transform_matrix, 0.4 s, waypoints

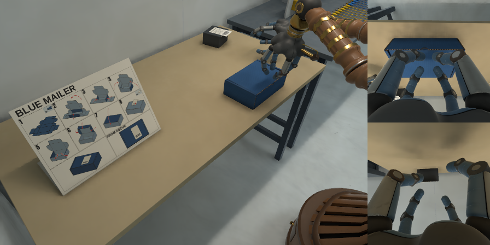R 908 -273 88, 82 24 -52, 19 74 64, 77, tips 0 -31 179, 67 0 179, 0 66 179, -31 0 179. L 627 39 144, 20 1 -98, -71 69 -14, 37, tips 0 25 179, 25 0 179, 0 -31 179, -30 0 179. Base. Camera 177 976 748, 54 -50 -68, -68 -73 -1
right matrix: -0.542 0.194 0.818 0.908 0.624 0.744 0.238 -0.273 -0.562 0.640 -0.524 0.088; gripper: 0.077; thumb: 0.000 -0.031 0.179; index: 0.067 0.000 0.179; middle: 0.000 0.066 0.179; ring: -0.031 0.000 0.179
left matrix: -0.676 -0.708 0.204 0.627 -0.723 0.691 0.005 0.039 -0.145 -0.144 -0.979 0.144; gripper: 0.037; thumb: 0.000 0.025 0.179; index: 0.025 0.000 0.179; middle: 0.000 -0.031 0.179; ring: -0.030 0.000 0.179
base: 0.000 0.000 0.000

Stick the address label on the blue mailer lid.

right matrix: -0.481 0.171 0.860 0.920 0.616 0.764 0.192 -0.281 -0.624 0.622 -0.473 0.087; gripper: 0.058; thumb: 0.000 -0.030 0.179; index: 0.047 0.000 0.179; middle: 0.000 0.046 0.179; ring: -0.030 0.000 0.179
left matrix: -0.676 -0.708 0.204 0.627 -0.723 0.691 0.005 0.039 -0.145 -0.143 -0.979 0.146; gripper: 0.030; middle: 0.000 -0.025 0.178; ring: -0.025 0.000 0.179
